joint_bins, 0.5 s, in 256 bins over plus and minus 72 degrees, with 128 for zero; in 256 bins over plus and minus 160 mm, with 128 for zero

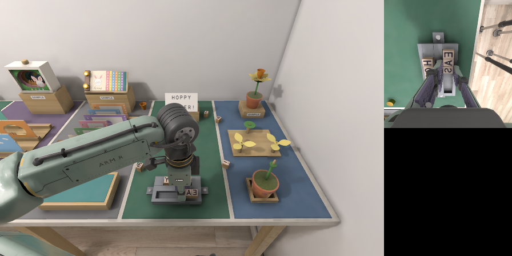R joints -88 99 74 142 -108 -93 27, 503 73 39, 0 0 -100, -99 -13 0, 21. Torso joints 597. Base. Camera 239 11 513, 75 10 -66, 13 -99 0

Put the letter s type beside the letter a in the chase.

128 128 127 128 128 128 128 78 128 128 128 128
